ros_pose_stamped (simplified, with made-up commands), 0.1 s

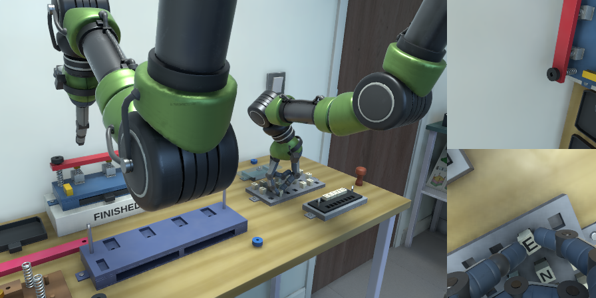R 505 -279 34, -1 7 -100, 38 92 6, 0, tips 0 -4 144, 12 19 148, -12 -21 98. L 636 221 302, 83 0 -55, -55 0 -83, 126, tips 0 75 145, 12 -74 147, -12 -74 147. Base. Camera -135 384 471, 77 -55 -34, -58 -82 2
right_pose: {position: {x: 0.5053, y: -0.2791, z: 0.0339}, orientation: {x: -0.192, y: -0.981, z: -0.034, w: 0.011}}
right_gripper: {position: 0.0000}
right_thumb: {thumb_x: 0.0000, thumb_y: -0.0045, thumb_z: 0.1438}
right_index: {index_x: 0.0115, index_y: 0.0187, index_z: 0.1475}
right_middle: {middle_x: -0.0115, middle_y: -0.0215, middle_z: 0.0980}
left_pose: {position: {x: 0.6362, y: 0.2214, z: 0.3024}, orientation: {x: -0.622, y: 0.623, z: -0.334, w: 0.336}}
left_gripper: {position: 0.1261}
left_thumb: {thumb_x: 0.0000, thumb_y: 0.0752, thumb_z: 0.1454}
left_index: {index_x: 0.0115, index_y: -0.0741, index_z: 0.1465}
left_middle: {middle_x: -0.0115, middle_y: -0.0741, middle_z: 0.1465}
base: {forward: 0.0000, left: 0.0000, turn_left: 0.000}

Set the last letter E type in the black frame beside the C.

right_pose: {position: {x: 0.5051, y: -0.2793, z: 0.0462}, orientation: {x: -0.192, y: -0.981, z: -0.035, w: 0.006}}
right_thumb: {thumb_x: 0.0000, thumb_y: 0.0003, thumb_z: 0.1412}
right_index: {index_x: 0.0115, index_y: 0.0092, index_z: 0.1445}
right_middle: {middle_x: -0.0115, middle_y: -0.0218, middle_z: 0.0982}
left_pose: {position: {x: 0.6363, y: 0.2211, z: 0.3024}, orientation: {x: -0.622, y: 0.623, z: -0.334, w: 0.336}}
